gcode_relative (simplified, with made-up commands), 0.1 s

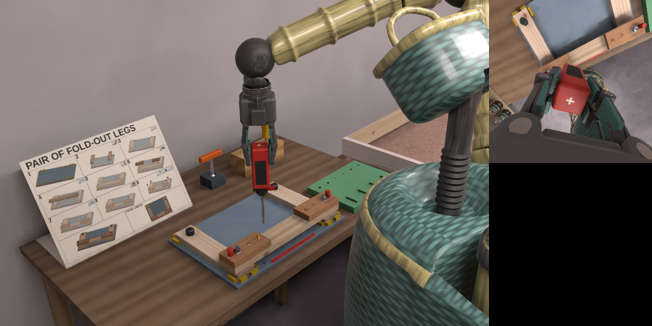R 535 59 306, 0 0 -100, -52 -85 0, 42. Camera -418 644 862, 77 -44 -46, -52 -85 -5

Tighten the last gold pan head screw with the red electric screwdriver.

G91 G1 X-0.9 Y3.4 Z-3.3 A0.0 B0.0 C0.0 S31.7
